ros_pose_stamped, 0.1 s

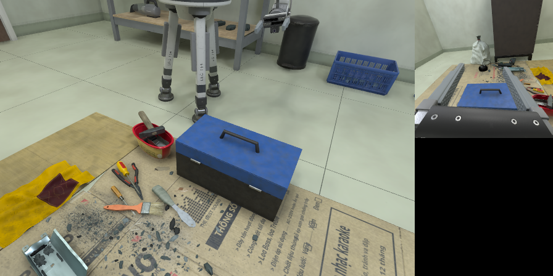R 431 172 519, 81 -59 -7, -59 -78 -22, 80. Camera 1196 -264 696, -76 23 -61, 26 97 4
pose: {position: {x: 0.4312, y: 0.1718, z: 0.5191}, orientation: {x: 0.666, y: -0.303, z: 0.668, w: 0.136}}
gripper: {position: 0.0800}

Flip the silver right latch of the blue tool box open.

pose: {position: {x: 0.4312, y: 0.1718, z: 0.5101}, orientation: {x: 0.666, y: -0.303, z: 0.668, w: 0.136}}
